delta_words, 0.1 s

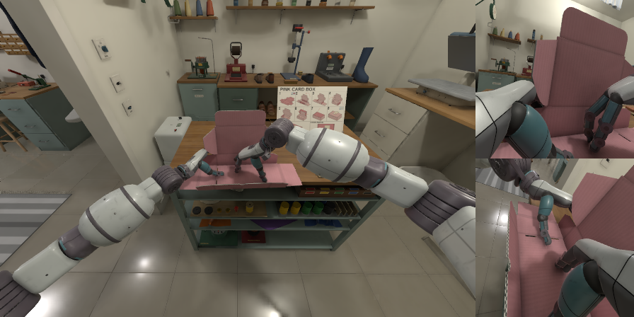R 56 513 509, 9 99 -5, -82 11 56, 119, tips 22 -13 152, 30 127 154, 5 130 155. L -86 508 564, 72 62 31, 3 42 -91, 80, tips 29 -12 154, 30 -112 155, 6 -112 154. Base. Head 0 40. Camera 1364, 0 64 77, 100 0 0

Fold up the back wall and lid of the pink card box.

R right 1 down 12 near 2 tipnear 3 ccw 1 tipright 3 close 1t500500500i500501499m502497502 L right 5 down 15 away 3 tipaway 1 tipleft 1 open 12t484514498i499502500m500500500 B500500500
